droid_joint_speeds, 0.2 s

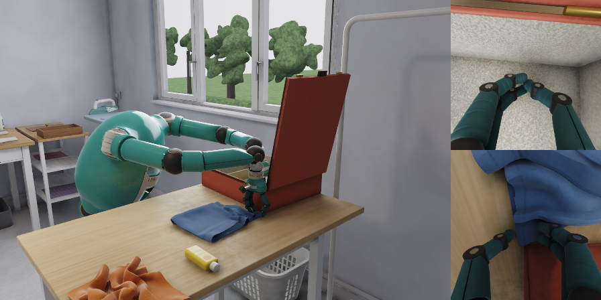R joints 106 47 -64 55 -94 89 63, 676 -192 23, 3 8 -100, -85 53 2, 36, tips 0 -27 146, 12 26 147, -12 26 147. L joints 107 30 -63 62 -115 64 -67, 720 -39 37, 46 -28 -85, -54 -84 -2, 0, tips 0 4 144, 12 -6 146, -12 -4 146. Torso joints 356. Base. Camera 951 -1544 624, -28 93 -25, 96 28 -1

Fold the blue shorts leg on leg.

[-0.01, 0.00, 0.00, 0.00, 0.00, -0.01, 0.00, 0.71, 0.000, 0.000, 0.000, 0.000, 0.000, 0.000, 0.000, 0.000, 0.000, -0.01, -0.01, -0.01, -0.01, -0.01, -0.01, 0.00, 1.00, 0.000, 0.000, 0.000, 0.000, 0.000, 0.000, 0.000, 0.000, 0.000, 0.000, 0.000, 0.000, 0.00]
